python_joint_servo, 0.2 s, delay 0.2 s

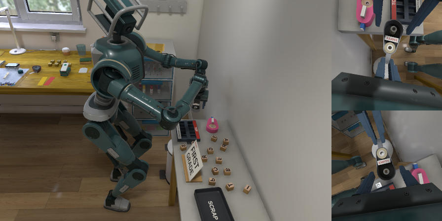R joints 67 21 -70 94 -106 83 -18, 464 12 85, 4 33 -94, 100 -8 1, 69. L joints 50 35 -48 97 -101 89 134, 470 109 71, -4 -45 -89, -100 7 0, 10. Torso joints 339. Base. Camera 347 -1133 832, -4 82 -57, 100 8 5
right.servo_j([1.174, 0.364, -1.228, 1.644, -1.843, 1.455, -0.306])
right.gripper.move(0.069)
left.servo_j([0.878, 0.613, -0.844, 1.688, -1.759, 1.555, 2.333])
left.gripper.move(0.010)
torso.move(0.339)
base.move(0.000, 0.000, 0.000)

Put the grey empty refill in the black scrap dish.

right.servo_j([1.156, 0.346, -1.245, 1.619, -1.863, 1.430, -0.314])
left.gripper.move(0.000)
